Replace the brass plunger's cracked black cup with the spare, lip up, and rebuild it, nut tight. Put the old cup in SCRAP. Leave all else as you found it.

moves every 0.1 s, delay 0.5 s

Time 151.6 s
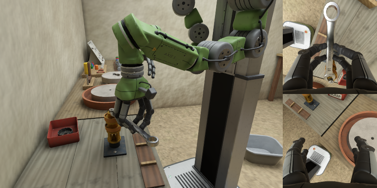C521 R497562483471582451421509561126t518426647i518574647m482574647r482426647e578554504 L494569362501600500417501444012t518514645i518486644m482485644r482514645e559525398

L497499504
L496499504500500501500
L497499504
hold
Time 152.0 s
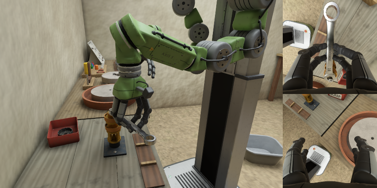C521 R497562483471582451421509561126t518426647i518574647m482574647r482426647e578554504 L492569364501600500418501443012t518514645i518486644m482485644r482514645e558525399

hold
L498498499500504500500
L494498497500508500500
L489498494500513500500
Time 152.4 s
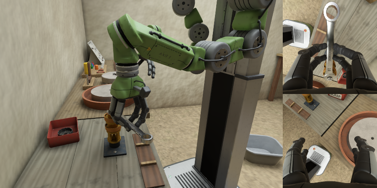C521 R497562483471582451421509561126t518426647i518574647m482574647r482426647e578554504 L490569365500600500418500443012t518514645i518486644m482485644r482514645e557526399

L486499493501516499500
L483499493501518499500t500470482i500544468
L483499495500518500500
L483498496500518500500
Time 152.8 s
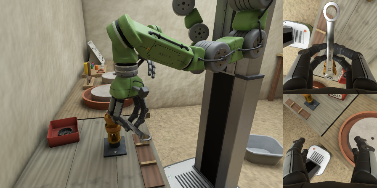C521 R497562483471582451421509561126t518426647i518574647m482574647r482426647e578554504 L490569365500600500416500445012t518514645i518486644m482485644r482514645e557525399

L482498497500518500500
L481498498500519500500
L482499500500518500500
L481498501500518500500
